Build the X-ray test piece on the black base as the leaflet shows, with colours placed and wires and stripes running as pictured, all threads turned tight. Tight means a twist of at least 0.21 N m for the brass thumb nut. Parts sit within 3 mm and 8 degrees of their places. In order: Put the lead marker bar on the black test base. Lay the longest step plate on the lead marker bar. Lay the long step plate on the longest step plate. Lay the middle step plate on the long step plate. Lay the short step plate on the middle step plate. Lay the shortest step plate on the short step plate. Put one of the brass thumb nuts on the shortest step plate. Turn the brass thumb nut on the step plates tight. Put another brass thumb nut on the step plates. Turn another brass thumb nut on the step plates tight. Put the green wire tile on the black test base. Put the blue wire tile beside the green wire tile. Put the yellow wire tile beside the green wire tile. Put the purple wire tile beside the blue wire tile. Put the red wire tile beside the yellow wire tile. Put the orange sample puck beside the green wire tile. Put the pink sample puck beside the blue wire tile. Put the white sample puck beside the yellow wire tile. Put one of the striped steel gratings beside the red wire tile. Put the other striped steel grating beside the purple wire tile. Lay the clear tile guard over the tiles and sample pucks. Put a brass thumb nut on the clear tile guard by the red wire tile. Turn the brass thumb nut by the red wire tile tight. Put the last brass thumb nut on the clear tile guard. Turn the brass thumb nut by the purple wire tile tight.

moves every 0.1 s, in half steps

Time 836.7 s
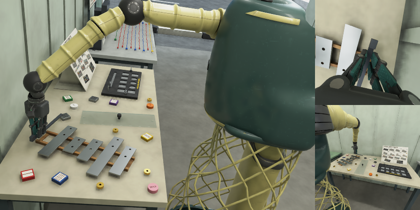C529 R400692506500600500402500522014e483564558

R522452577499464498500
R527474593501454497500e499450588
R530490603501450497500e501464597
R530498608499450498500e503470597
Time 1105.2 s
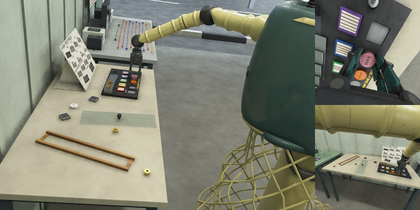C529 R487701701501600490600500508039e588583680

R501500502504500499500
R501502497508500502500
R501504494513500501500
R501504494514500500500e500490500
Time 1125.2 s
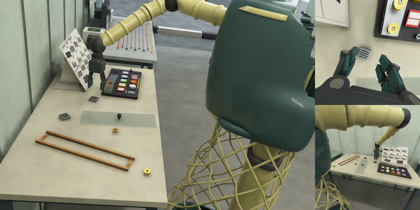C529 R437688620500600500598500479060e529569667

R485526486501514502500
R495520493
hold
R500504500
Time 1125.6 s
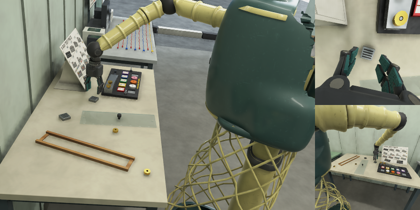C529 R435693618500600500596500473060e527572664

R500500500
hold
hold
R500516500
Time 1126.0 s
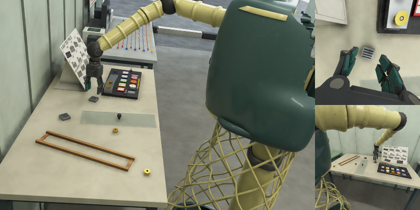C529 R435693618500600500596500473060e527572664

R499534498
R501548497
R501550497e495538493
R502542499
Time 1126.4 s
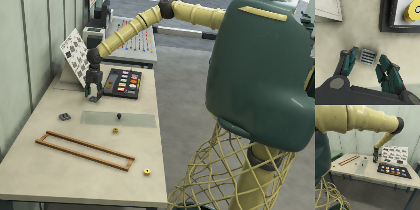C529 R435703617500600500596500474060e525578662

R501526502
R500512500
hold
hold
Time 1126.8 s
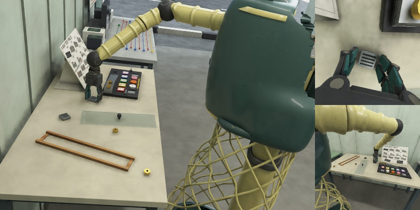C529 R435706618500600500596500473060e525581661

R500500500500500500471
hold
hold
R500498500
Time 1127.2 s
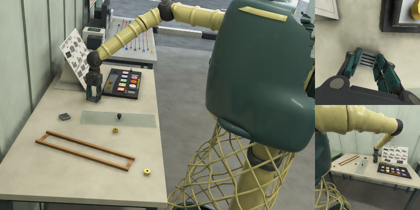C529 R435706618500600500596500474043e525581661

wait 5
R500496500
hold
hold
hold
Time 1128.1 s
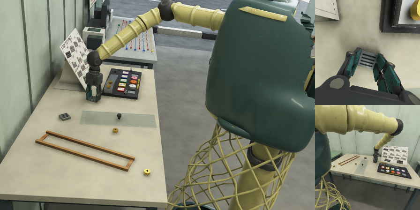C529 R435706618500600500596500474043e525581661

R499486498
R500468500
R503442501
R509424503e517452522
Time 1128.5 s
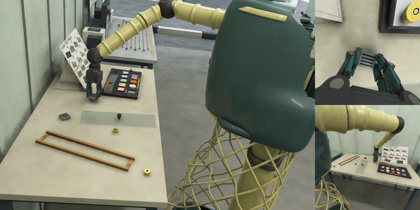C529 R435699618500600500596500473043e526576662

R522418514499496498500e532450536
R540428526496494498500
R562450540496492498500
R578470553498488497500e565472562
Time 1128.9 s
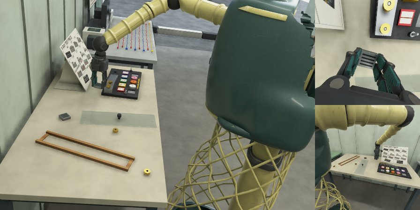C529 R443685623500600499597500477043e535565672

R588488558497486495500e575484567
R593498562497486495500e579488565
R593500562495486496500e581486561
R593498562495486496500e584490559
